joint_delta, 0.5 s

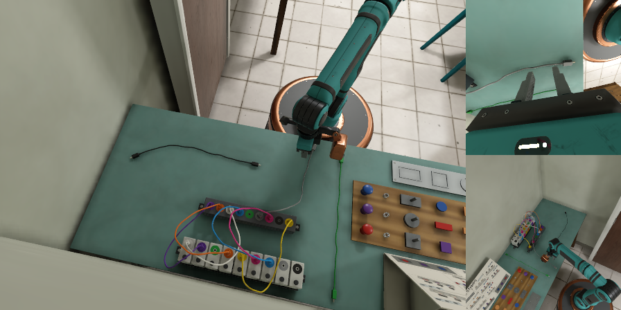R joints -1 -11 119 11 76 -109, 516 51 87, -6 19 -98, -96 -29 0, 36. Camera 1043 87 1002, -35 -23 -91, -59 81 2

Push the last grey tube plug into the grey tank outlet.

R466519517478652011500
